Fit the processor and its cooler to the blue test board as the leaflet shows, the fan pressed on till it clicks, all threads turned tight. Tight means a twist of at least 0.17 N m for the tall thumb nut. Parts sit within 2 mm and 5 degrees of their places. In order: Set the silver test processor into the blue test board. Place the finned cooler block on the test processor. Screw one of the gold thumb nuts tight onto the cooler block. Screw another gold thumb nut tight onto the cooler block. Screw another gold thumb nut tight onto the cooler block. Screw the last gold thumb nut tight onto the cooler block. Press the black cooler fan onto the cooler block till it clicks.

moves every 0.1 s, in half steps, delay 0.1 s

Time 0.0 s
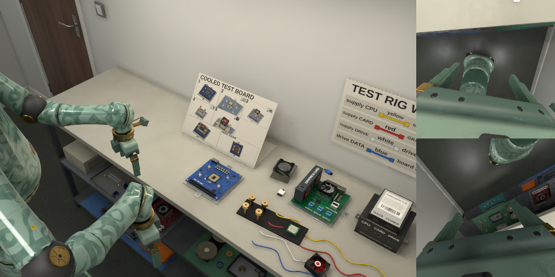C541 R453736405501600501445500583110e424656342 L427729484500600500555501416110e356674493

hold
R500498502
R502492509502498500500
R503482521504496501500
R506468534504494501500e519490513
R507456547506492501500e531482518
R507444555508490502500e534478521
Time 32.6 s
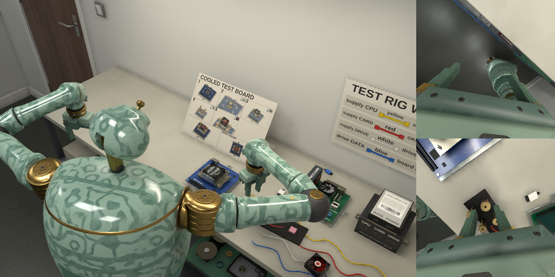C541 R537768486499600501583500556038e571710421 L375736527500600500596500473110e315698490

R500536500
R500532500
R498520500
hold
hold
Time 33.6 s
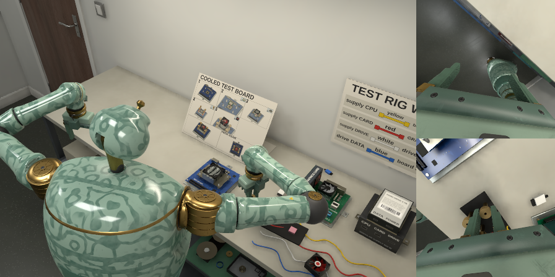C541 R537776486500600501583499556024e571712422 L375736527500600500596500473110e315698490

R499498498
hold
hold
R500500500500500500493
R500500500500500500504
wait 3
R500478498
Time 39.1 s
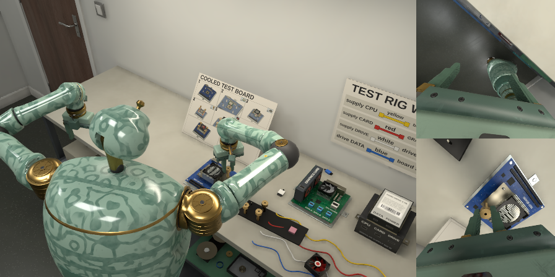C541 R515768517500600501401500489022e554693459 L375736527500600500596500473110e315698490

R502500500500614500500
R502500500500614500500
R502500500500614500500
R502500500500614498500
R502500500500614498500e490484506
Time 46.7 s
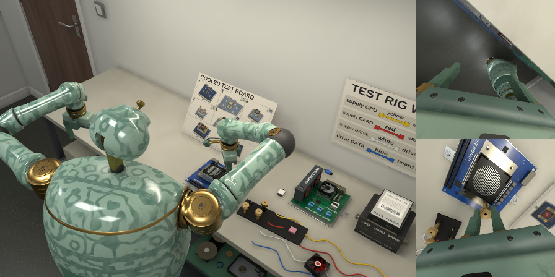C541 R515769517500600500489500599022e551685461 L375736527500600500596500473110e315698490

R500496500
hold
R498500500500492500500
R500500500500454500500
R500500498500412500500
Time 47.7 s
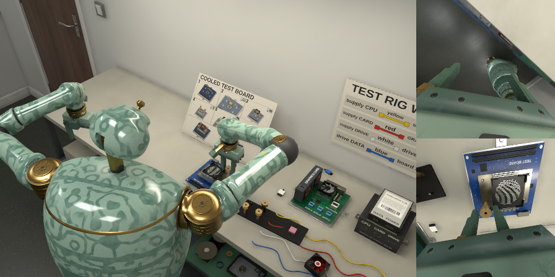C541 R515769517500600501407500536032e554693459 L375736527500600500596500473110e315698490

R500500500500388498500e502520500
R500500500500388498500
R499498498500388500500
R500500498500388500500
R500500500500388500500
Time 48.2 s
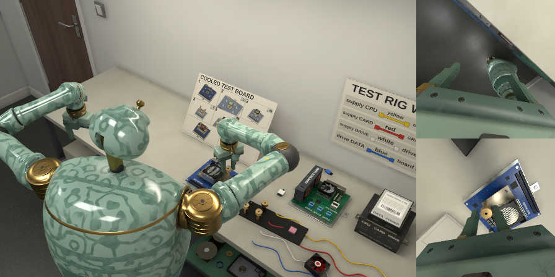C541 R515769517500600501423501436032e555699458 L375737527500600500596500473110e315698490

R500500500498388500500
R500500498498388500500
R499500498500388500500e500514500
R499500498500388500500
R500498500500388500500
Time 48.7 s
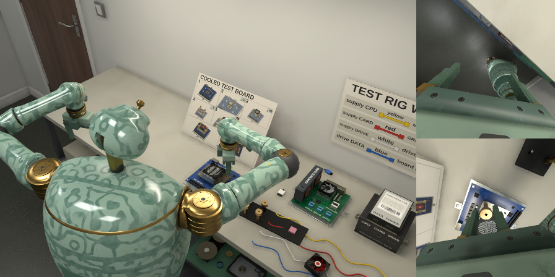C541 R515769517500600500518500402032e556705458 L375736527500600500596500473110e315698490

R500498500500388500500
R500500498500388500500
R500500498500388500500
R500500500500388500500
R500500500500388502500
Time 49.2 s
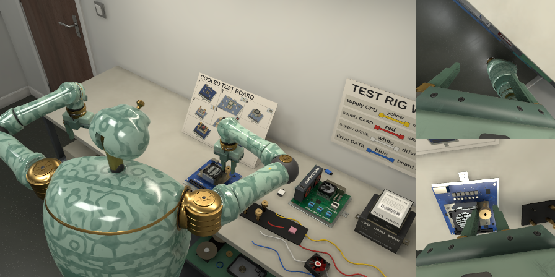C541 R515769517501600500594500467032e556711457 L375736527500600500596500473110e315698490

R498498500500388502500
R499498498500388500500
R500500498500388500500
R500500500500396500486
R500500500500436500500
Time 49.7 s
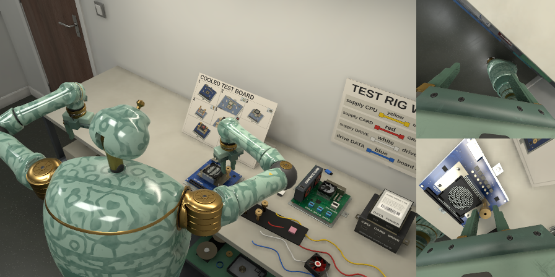C541 R515769517500600500576500566032e555717457 L375736527500600500596500473110e315698490

R500498500500478500500
R502498500500496500493
R502498500500508500500
R502498500500548500500
R502498500500592500500
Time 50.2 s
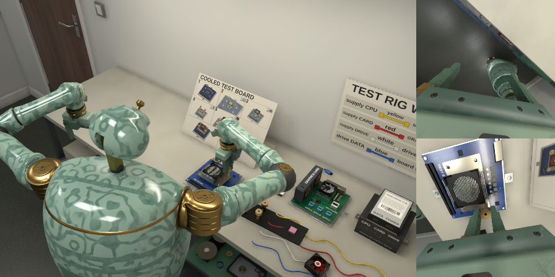C541 R515769517500600500566500575022e555717457 L375736527500600500596500473110e315698490

R502498500500612500500
R502498500500614498500e503470503
R502498500500614498500
R502498500500616498500
R502498500500614498500
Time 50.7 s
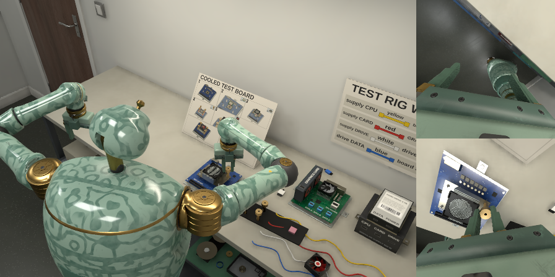C541 R515769517500600500599500483022e556711457 L375736527500600500596500473110e315698490

R502498500500612498500
R502498500500612498500
R502498500500614498500
R502498500500614498500
R500498500500612498500
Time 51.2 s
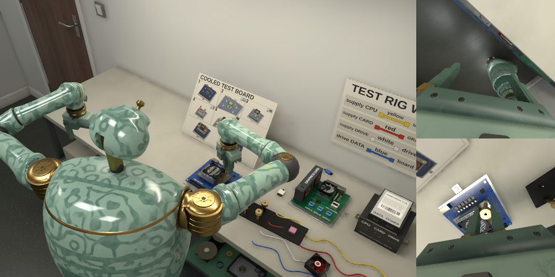C541 R515769517500600501533501406022e556705458 L375736527500600500596500473110e315698490

R500498500500612498500
R500498500500612500500e497470503
R502498500500612500500
R502498500500612500500
R502498500500612500500
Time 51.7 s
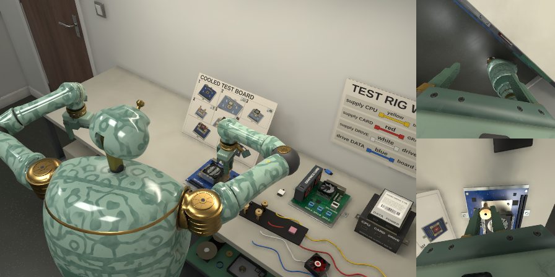C541 R515769517500600501434500425022e555699458 L375736527500600500596500473110e315698490

R501498502500612498500
R501498502500612498500
R501496502500612500500
R501496502500612500500
R501496502500612498500
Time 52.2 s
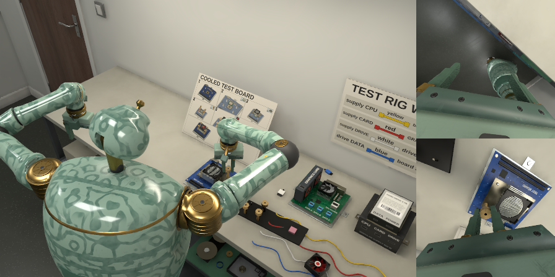C541 R515769517500600500402500520022e554693460 L375736527500600500596500473110e315698490

R501496502500612498500e488464505
R501496502500614498500
R502496500500614498500
R502496500500604498500
R502496500500564498500
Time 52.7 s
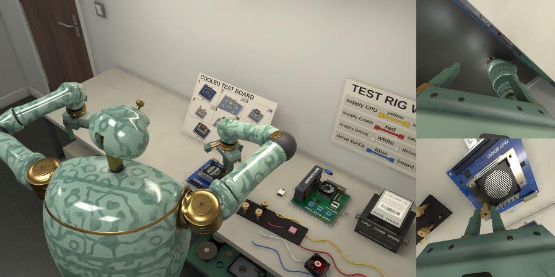C541 R515769517500600500469500595022e551685461 L375736527500600500596500473110e315698490

R502496500500524498500
hold
hold
R502496500500498498510
hold
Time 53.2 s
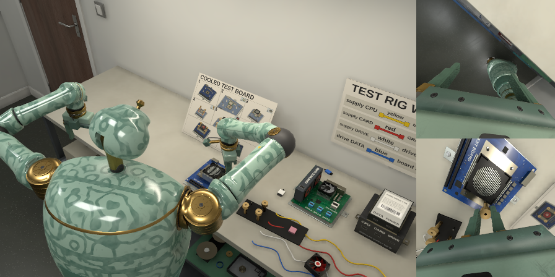C541 R515769517500600500489500599024e550685461 L375736527500600500596500473110e315698490

hold
R500500500
R500500500500492500500
R500500498500454500500
R500500498500410500500
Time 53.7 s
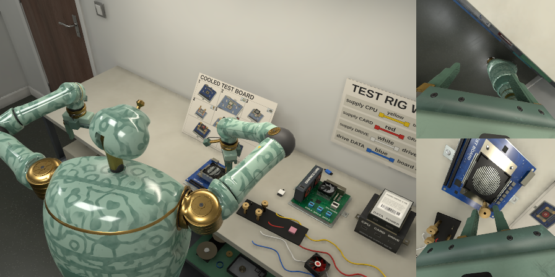C541 R515769517500600500482500598032e551686461 L375736527500600500596500473110e315698490

R500500498500390500500
R500500500500388500500
R498498500498388500500
R500498500498388500500
R500500498500390500500
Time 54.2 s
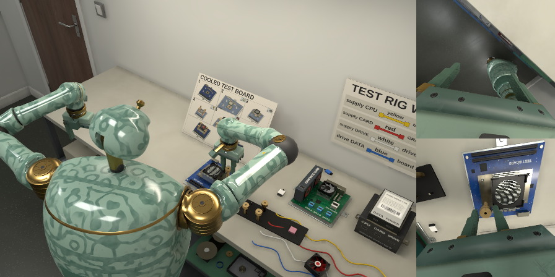C541 R515768517500600500407500536032e554693460 L375736527500600500596500473110e315698490

R500500498500388500500
R500500498500388500500
R500500500500388500500e502518500
R498500500500388500500
R498498500500388500500
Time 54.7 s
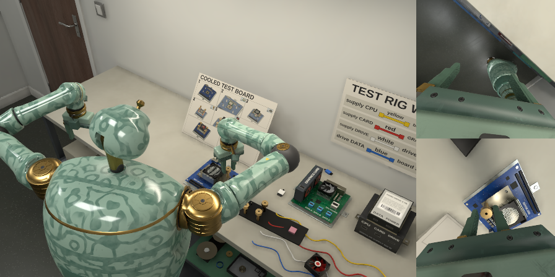C541 R515769517500600501423501436032e555699459 L375737527500600500596500473110e315698490

R500498498500388500500
R500500498500388500500
R500500498500388500500
R500500500500388500500
R500500500500388500500
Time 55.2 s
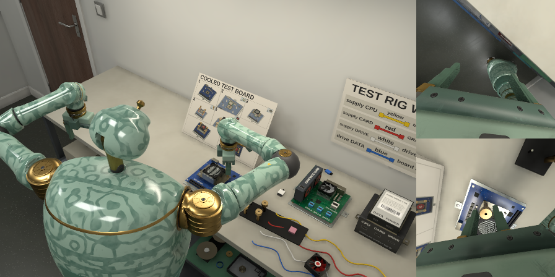C541 R515769517500600501517501402032e556706458 L375736527500600500596500473110e315698490

R500500500500388500500
R500498498500388500500
R500498498500388500500e498514500
R498500500500388500500
R498500500500388500500
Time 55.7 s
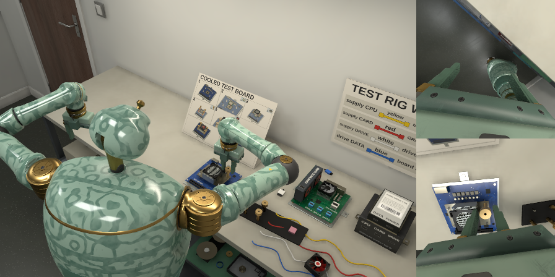C541 R515768517500600500594500467032e556711457 L375736527500600500596500473110e315698490

R500500498500388500500
R500498500500388500500
R500500500500388500500
R500500498500396500486
R500500498500436500500
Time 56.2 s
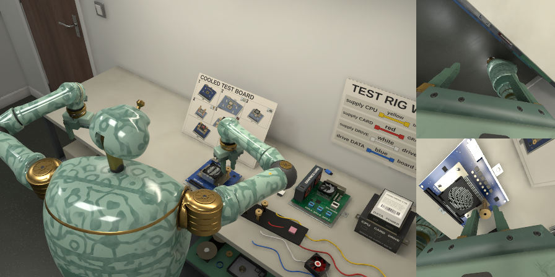C541 R515769517500600500576499566032e555717457 L375736527500600500596500473110e315698490

R502498500500478500500
R502498500500496500492
R500498500500508500500
R502498500500550500500
R502498500500592500504
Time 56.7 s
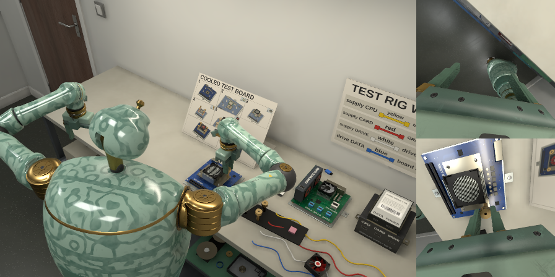C541 R515769517500600500567500575022e555717457 L375736527500600500596500473110e315698490

R502498500500610500500
R502498500500612498500
R502498500500614498500
R502498500500614498500
R502498500500614498500
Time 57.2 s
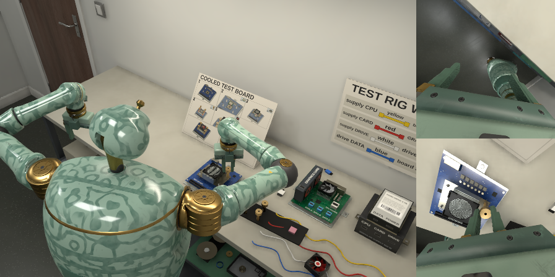C541 R515769517500600500599500483022e556711457 L375736527500600500596500473110e315698490

R502498500500614498500e501470502
R502498500500614498500
R502498500500614498500
R502498500500614498500
R502498500500614498500
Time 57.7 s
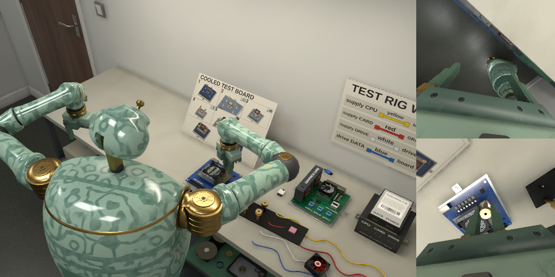C541 R515769517499600501533501406022e556705458 L375736527500600500596500473110e315698490

R502498500500614498500
R502498500500614498500
R502498500500612498500
R502498500500612500500
R502498500500614500500e495470505
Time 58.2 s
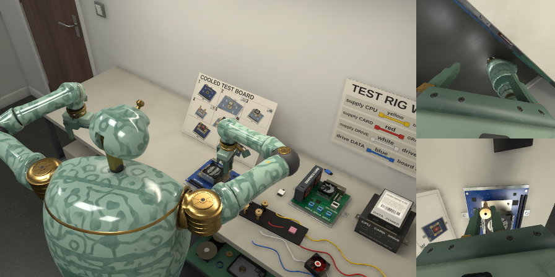C541 R515769517500600501435500424022e555700458 L375736527500600500596500473110e315698490

R502498500500614498500
R502498500500612498500
R502498500500614500500
R502496500500614500500
R502496500500612500500
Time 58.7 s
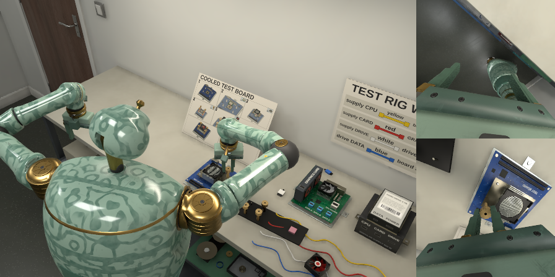C541 R515769517500600501402500521022e554693459 L375736527500600500596500473110e315698490

R502496500500612500500
R502496500500614498500e488466505
R502496500500612498500
R502496500500604500500
R502496500500566500500
